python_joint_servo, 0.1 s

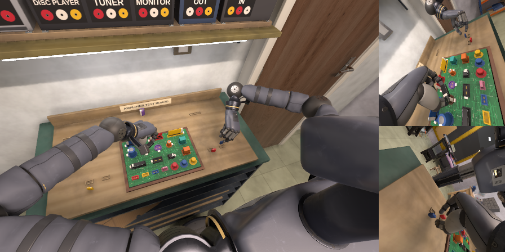R joints 78 37 -92 83 126 -94 -144, 445 -131 62, -6 42 -90, -100 -2 6, 7, tips 15 31 125, 16 62 125, 6 44 75, -10 40 66, -21 39 60. L joints 108 66 -121 117 98 -35 -13, 475 206 116, 2 -3 -100, -55 84 -3, 18, tips 15 -24 124, 15 -69 125, 7 -45 63, -10 -43 56, -22 -42 51. Torso joints 718. Camera 78 252 739, 55 -29 -78, -34 -93 11
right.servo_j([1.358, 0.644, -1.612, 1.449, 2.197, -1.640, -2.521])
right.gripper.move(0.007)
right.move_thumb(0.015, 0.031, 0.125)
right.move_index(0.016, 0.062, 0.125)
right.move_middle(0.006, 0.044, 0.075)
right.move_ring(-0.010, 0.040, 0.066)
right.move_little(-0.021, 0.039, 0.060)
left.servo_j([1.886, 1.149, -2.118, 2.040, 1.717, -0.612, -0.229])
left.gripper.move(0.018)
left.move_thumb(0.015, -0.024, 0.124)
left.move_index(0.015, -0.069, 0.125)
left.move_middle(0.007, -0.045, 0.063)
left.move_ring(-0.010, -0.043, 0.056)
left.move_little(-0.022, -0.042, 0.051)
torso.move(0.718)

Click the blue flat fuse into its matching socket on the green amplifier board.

right.move_index(0.015, 0.062, 0.125)
right.move_little(-0.021, 0.039, 0.059)
left.servo_j([1.837, 1.145, -2.062, 2.016, 1.881, -0.670, -0.500])
left.gripper.move(0.003)
left.move_thumb(0.016, -0.038, 0.121)
left.move_index(0.017, -0.057, 0.122)
